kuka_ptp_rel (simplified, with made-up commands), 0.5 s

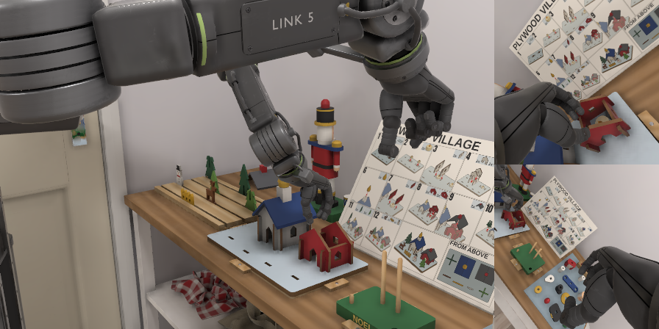R joints 63 82 -56 98 100 -63 -21, 501 -401 1117, 0 0 -100, 83 56 0, 24, tips 13 14 91, 14 65 91, 5 36 62, -9 34 55, -18 33 50. L joints 83 3 -125 82 49 -75 125, 537 17 881, 3 6 -100, -89 -45 -6, 20, tips 13 -23 104, 20 -56 105, 5 -56 105, -9 -34 53, -18 -33 48. Torso joints 816. Base. Camera 203 -954 1280, 19 94 -27, 98 -21 -4

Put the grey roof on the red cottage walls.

R: PTP_REL {A1 1.71, A2 0.20, A3 -1.92, A4 0.06, A5 0.28, A6 0.28, A7 -0.02}
R: GRIP(24.6)
L: PTP_REL {A1 12.87, A2 11.86, A3 -1.31, A4 15.61, A5 3.90, A6 0.27, A7 -3.56}
L: GRIP(20.3)
L: SET_ring({ring_x 0.0, ring_y 0.1, ring_z 1.5})
L: SET_little({little_x 0.5, little_y 0.5, little_z 1.2})
